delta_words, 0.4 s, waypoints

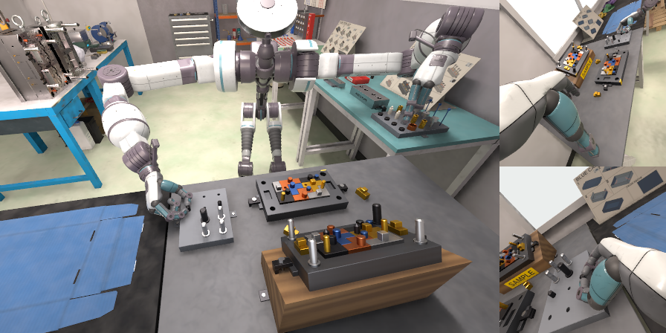R -192 543 443, 87 46 -16, -20 4 -98, 0, tips 24 44 133, 27 72 135, 8 51 83. L 512 326 667, 0 100 0, 57 0 82, 85, tips 22 14 152, 21 -129 153, 8 -54 93. Base. Camera 573, -1 64 77, 100 1 0

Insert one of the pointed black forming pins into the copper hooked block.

R right 0 open 1t500499500i500501500m500500500 L left 44 down 6 near 15 ccw 7 close 27t500480502i500518502m500500499 B500500500
